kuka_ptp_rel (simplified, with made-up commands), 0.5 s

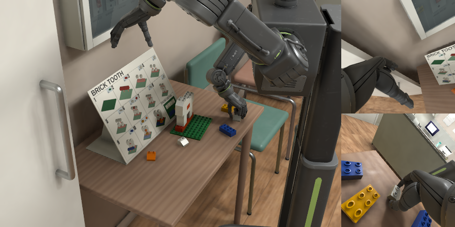R joints -10 67 -49 102 -108 72 38, 122 -362 16, 0 0 -100, -98 22 0, 22, tips 13 15 104, 13 62 105, 5 37 62, -9 34 56, -18 33 50. L joints 138 28 -116 117 90 -68 86, 472 52 518, 0 0 -100, -100 0 0, 81, tips 13 10 103, 18 -89 104, 3 -90 105, -11 -90 102, -24 -88 86. Torso joints 813. Base. Camera 258 1225 1058, 7 -83 -55, -100 -9 0

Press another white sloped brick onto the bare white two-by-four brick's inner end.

R: PTP_REL {A1 0.26, A2 0.10, A3 -0.37, A4 0.01, A5 0.10, A6 -0.16, A7 0.05}
R: GRIP(1.4)
R: SET_thumb({thumb_x 1.2, thumb_y 9.7, thumb_z -1.1})
R: SET_index({index_x 1.1, index_y -10.0, index_z -1.0})
R: SET_middle({middle_x 0.0, middle_y 0.0, middle_z -1.4})
R: SET_ring({ring_x 0.1, ring_y -0.5, ring_z -2.0})
